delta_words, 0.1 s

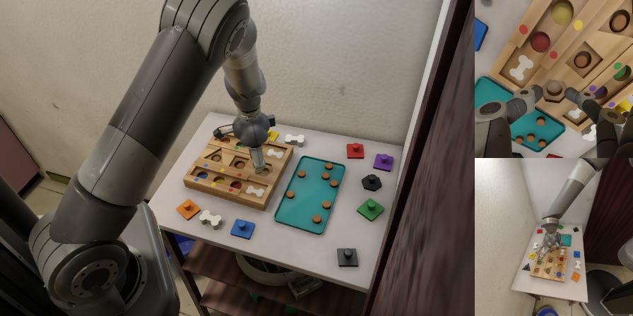R -49 826 767, 0 100 0, -20 0 98, 32, tips 0 -29 176, 30 118 162, 0 27 178, -30 120 161. Base. Camera 914, -9 72 68, 99 12 0

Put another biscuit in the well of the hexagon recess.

R right 23 near 18 cw 9t500500500i500506495m500500500r500505496 B500500500
